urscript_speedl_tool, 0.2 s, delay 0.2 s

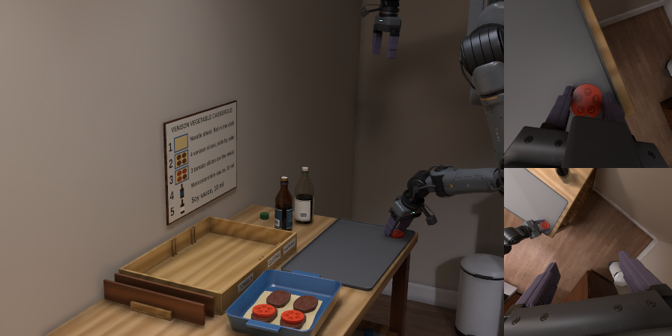R 453 225 2267, -7 100 1, -32 -3 95, 94. L 468 766 1992, -24 87 42, 86 0 51, 48. Base. Camera 790, 0 27 96, 100 0 0

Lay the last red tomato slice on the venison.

speedl(in_tool([0.000, 0.000, 0.000, 0.00, 0.00, 0.00]), a=5) # right
rq_move(0) # right
speedl(in_tool([0.017, -0.025, -0.048, 0.00, 0.00, 0.00]), a=5) # left
rq_move(128) # left
set_base([0.000, 0.000, 0.00])
